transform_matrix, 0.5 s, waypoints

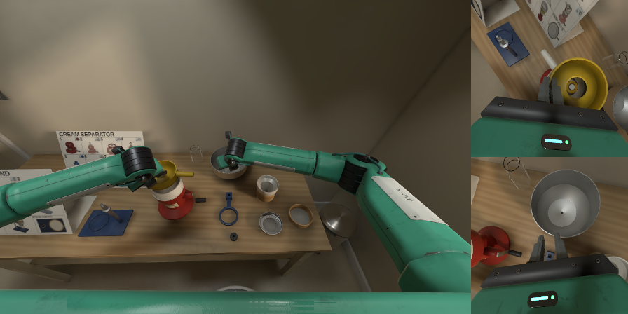R 652 43 179, 45 21 -87, 43 -90 0, 20. L 504 334 251, 33 37 -87, 75 -66 1, 4. Base. Camera 137 1 763, 70 0 -72, 1 -100 0
right matrix: 0.785 0.430 0.447 0.652 0.376 -0.903 0.208 0.043 0.493 0.005 -0.870 0.179; gripper: 0.020
left matrix: 0.567 0.755 0.329 0.504 0.658 -0.656 0.370 0.334 0.495 0.007 -0.869 0.251; gripper: 0.004
base: 0.000 0.000 0.000

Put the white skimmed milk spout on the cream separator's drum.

right matrix: 0.781 0.435 0.448 0.654 0.381 -0.901 0.210 0.037 0.495 0.007 -0.869 0.177
left matrix: 0.568 0.755 0.329 0.503 0.662 -0.656 0.362 0.334 0.489 0.013 -0.872 0.244; gripper: 0.000
